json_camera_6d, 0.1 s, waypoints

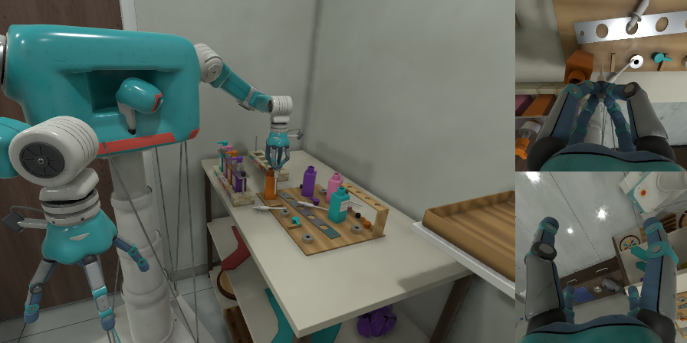R -241 170 409, -4 92 40, 75 -23 61, 126, tips 0 -73 123, 72 0 123, 0 72 123, -72 0 123. L 69 -23 1019, -3 94 35, 92 16 -35, 7, tips 0 11 122, 10 0 123, 0 -10 123, -10 0 123. Base. Camera 542, 4 -92 -40
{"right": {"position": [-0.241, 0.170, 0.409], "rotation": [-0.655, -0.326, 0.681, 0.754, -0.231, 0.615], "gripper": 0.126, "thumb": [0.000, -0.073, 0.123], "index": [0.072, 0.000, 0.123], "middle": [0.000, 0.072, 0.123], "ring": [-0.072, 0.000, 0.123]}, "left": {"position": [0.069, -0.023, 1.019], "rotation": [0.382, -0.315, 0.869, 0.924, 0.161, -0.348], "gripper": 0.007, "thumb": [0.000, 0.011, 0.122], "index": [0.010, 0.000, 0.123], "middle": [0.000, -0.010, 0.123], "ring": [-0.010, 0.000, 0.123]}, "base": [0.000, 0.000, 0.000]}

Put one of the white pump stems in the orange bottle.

{"right": {"position": [-0.241, 0.171, 0.409], "rotation": [-0.656, -0.325, 0.682, 0.754, -0.231, 0.615], "gripper": 0.126, "thumb": [0.000, -0.073, 0.123], "index": [0.072, 0.000, 0.123], "middle": [0.000, 0.072, 0.123], "ring": [-0.072, 0.000, 0.123]}, "left": {"position": [0.073, -0.084, 0.992], "rotation": [0.383, -0.297, 0.875, 0.923, 0.151, -0.353], "gripper": 0.000, "thumb": [0.000, 0.002, 0.118], "index": [-0.005, 0.000, 0.114], "middle": [0.000, 0.006, 0.114], "ring": [0.005, 0.000, 0.114]}, "base": [0.000, 0.000, 0.000]}
